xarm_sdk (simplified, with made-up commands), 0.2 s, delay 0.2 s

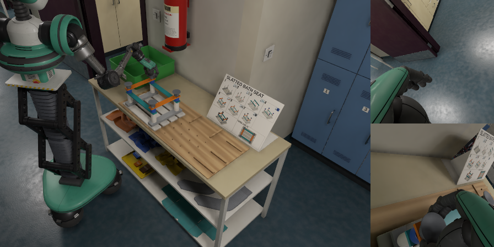R 378 -512 172, 0 0 -100, -2 -100 0, 30, tips 15 24 124, 24 70 125, 6 68 124, -10 43 56, -22 42 51. L 331 379 330, -1 0 -100, -100 -1 1, 96, tips 15 12 123, 21 -106 124, 4 -106 125, -13 -107 122, -28 -104 102. Base. Camera -1293 -977 1220, 76 10 -65, 15 -99 2
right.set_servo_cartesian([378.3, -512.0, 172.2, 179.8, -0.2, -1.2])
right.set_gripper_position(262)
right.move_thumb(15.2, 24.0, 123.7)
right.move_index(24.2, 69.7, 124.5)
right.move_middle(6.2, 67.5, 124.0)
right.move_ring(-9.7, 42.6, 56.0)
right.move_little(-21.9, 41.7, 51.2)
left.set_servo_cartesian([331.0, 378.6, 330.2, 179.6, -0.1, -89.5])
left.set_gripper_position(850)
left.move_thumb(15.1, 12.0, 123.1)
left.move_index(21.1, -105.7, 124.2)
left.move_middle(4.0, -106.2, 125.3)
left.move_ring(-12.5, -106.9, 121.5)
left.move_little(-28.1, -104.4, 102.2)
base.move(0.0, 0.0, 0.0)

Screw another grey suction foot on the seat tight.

right.set_servo_cartesian([375.5, -512.2, 173.7, 179.9, 0.1, -1.2])
right.set_gripper_position(323)
right.move_thumb(15.4, 20.8, 124.0)
right.move_index(23.9, 74.2, 124.7)
right.move_middle(6.1, 72.3, 123.9)
right.move_ring(-9.8, 42.7, 55.7)
right.move_little(-21.4, 41.0, 51.6)
left.set_servo_cartesian([328.7, 378.3, 331.1, 179.7, -0.2, -89.5])
